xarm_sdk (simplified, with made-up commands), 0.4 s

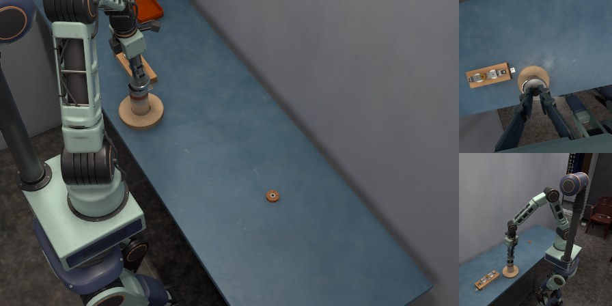R 321 338 195, 10 -1 -100, 1 -100 1, 17. Base. Camera -155 -788 1492, 34 47 -82, 83 -56 3
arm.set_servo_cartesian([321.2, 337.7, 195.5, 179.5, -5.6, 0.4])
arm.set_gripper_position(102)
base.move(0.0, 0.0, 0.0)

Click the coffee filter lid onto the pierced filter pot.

arm.set_servo_cartesian([315.6, 351.8, 181.4, 179.9, -5.6, 0.5])
arm.set_gripper_position(68)
